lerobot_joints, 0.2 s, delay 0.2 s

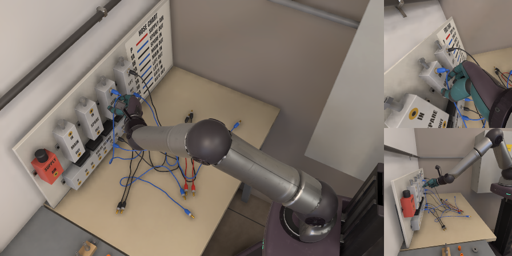R joints -7 53 -25 85 81 -31 34, 728 -243 265, 87 -22 -44, -24 -97 0, 12, tips 15 28 125, 15 66 125, 7 44 74, -10 40 66, -21 39 60. Torso joints 791. Base. Camera 245 507 1280, 16 -57 -80, -96 -27 0
{"j1.pos": -6.9, "j2.pos": 52.7, "j3.pos": -24.8, "j4.pos": 85.3, "j5.pos": 80.9, "j6.pos": -31.3, "j7.pos": 33.9, "grip.pos": 13, "thumb_x.pos": 15.2, "thumb_y.pos": 27.7, "thumb_z.pos": 124.6, "index_x.pos": 15.1, "index_y.pos": 65.9, "index_z.pos": 125.3, "middle_x.pos": 6.6, "middle_y.pos": 43.8, "middle_z.pos": 73.7, "ring_x.pos": -10.0, "ring_y.pos": 39.8, "ring_z.pos": 66.4, "little_x.pos": -21.0, "little_y.pos": 39.4, "little_z.pos": 59.5, "t1.pos": 790.9, "forward.pos": 0.0, "left.pos": 0.0, "turn_left.pos": 0.0}

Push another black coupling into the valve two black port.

{"j1.pos": -6.9, "j2.pos": 52.7, "j3.pos": -24.8, "j4.pos": 85.3, "j5.pos": 80.9, "j6.pos": -31.3, "j7.pos": 33.9, "grip.pos": 1, "thumb_x.pos": 15.2, "thumb_y.pos": 36.1, "thumb_z.pos": 124.6, "index_x.pos": 16.2, "index_y.pos": 57.5, "index_z.pos": 125.4, "middle_x.pos": 6.6, "middle_y.pos": 43.9, "middle_z.pos": 73.9, "ring_x.pos": -10.1, "ring_y.pos": 39.8, "ring_z.pos": 66.3, "little_x.pos": -20.6, "little_y.pos": 39.4, "little_z.pos": 59.6, "t1.pos": 790.9, "forward.pos": 0.0, "left.pos": 0.0, "turn_left.pos": 0.0}
